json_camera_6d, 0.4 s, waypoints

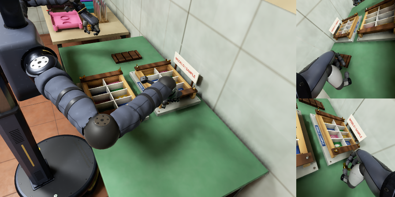R 84 29 974, -8 73 68, 45 -58 68, 3, tips 18 34 106, 18 58 108, 6 45 63, -10 42 56, -22 42 51. L -349 -397 1300, -8 73 68, -95 -27 17, 12, tips 17 -28 107, 17 -67 108, 7 -44 74, -10 -40 66, -21 -39 60. Base. Camera 801, 9 -73 -68
{"right": {"position": [0.084, 0.029, 0.974], "rotation": [-0.890, -0.359, 0.280, 0.448, -0.580, 0.681], "gripper": 0.003, "thumb": [0.018, 0.034, 0.106], "index": [0.018, 0.058, 0.108], "middle": [0.006, 0.045, 0.063], "ring": [-0.010, 0.042, 0.056], "little": [-0.022, 0.042, 0.051]}, "left": {"position": [-0.349, -0.397, 1.300], "rotation": [-0.312, 0.630, -0.711, -0.947, -0.271, 0.175], "gripper": 0.012, "thumb": [0.017, -0.028, 0.107], "index": [0.017, -0.067, 0.108], "middle": [0.007, -0.044, 0.074], "ring": [-0.010, -0.040, 0.066], "little": [-0.021, -0.039, 0.060]}, "base": [0.000, 0.000, 0.000]}

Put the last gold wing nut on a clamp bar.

{"right": {"position": [0.032, 0.008, 0.977], "rotation": [-0.983, -0.171, 0.060, 0.160, -0.661, 0.733], "gripper": 0.000, "thumb": [0.018, 0.037, 0.105], "index": [0.019, 0.054, 0.105], "middle": [0.006, 0.045, 0.063], "ring": [-0.011, 0.043, 0.055], "little": [-0.021, 0.041, 0.051]}, "left": {"position": [-0.349, -0.397, 1.300], "rotation": [-0.312, 0.631, -0.711, -0.947, -0.271, 0.175], "gripper": 0.012, "thumb": [0.017, -0.028, 0.106], "index": [0.017, -0.066, 0.108], "middle": [0.007, -0.044, 0.074], "ring": [-0.010, -0.040, 0.066], "little": [-0.021, -0.039, 0.060]}, "base": [0.000, 0.000, 0.000]}
